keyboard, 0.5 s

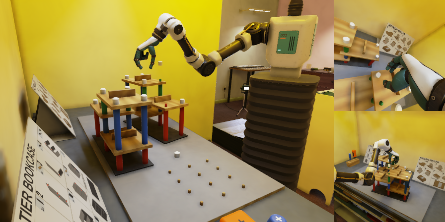R -100 112 1081, 1 100 0, -100 1 -4, 31, tips 15 24 124, 24 70 126, 6 69 125, -10 40 66, -22 39 60. Base. Camera 450, 0 30 96, 100 -1 0

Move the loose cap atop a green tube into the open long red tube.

> d8 r17 w10 q20
